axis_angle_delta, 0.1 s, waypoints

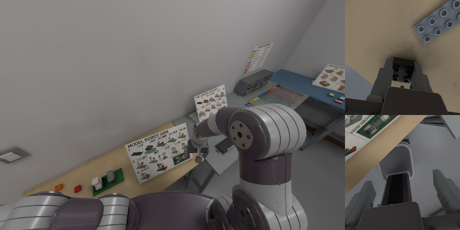R 324 -128 268, 0 0 -100, 0 -100 0, 94. L 35 485 19, 1 0 -100, 96 -30 1, 31. Base. Camera 22 1 869, 72 -1 -69, -1 -100 0

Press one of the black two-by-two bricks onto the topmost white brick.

right position: 0.0 0.0 0.0; rotation: 0.99 -0.11 0.03 0.1
left position: 0.3 0.0 2.1; rotation: 0.23 -0.05 0.97 0.5; gripper: 2.3
base: 0.0 -0.1 0.0
